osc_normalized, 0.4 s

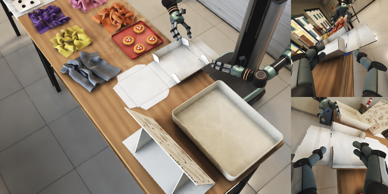R 468 -89 881, 23 89 -40, 92 -6 40, 69, tips 0 -43 146, 12 41 147, -12 45 147. L 441 155 854, 32 -94 -13, -75 -17 -64, 72, tips 0 45 145, 12 -44 147, -12 -44 147. Base. Camera 1364 824 2133, -32 -47 -82, -81 59 -3

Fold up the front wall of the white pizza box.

[-0.211, -0.342, -0.228, 0.400, -0.486, -0.073, -0.09, 0.000, 0.033, -0.002, 0.000, -0.018, -0.002, 0.000, -0.039, 0.008, -0.068, -0.007, -0.216, -0.397, -0.070, 0.088, -0.05, 0.000, -0.024, -0.001, 0.000, 0.023, 0.000, 0.000, 0.023, 0.000, 0.000, 0.000, 0.000]
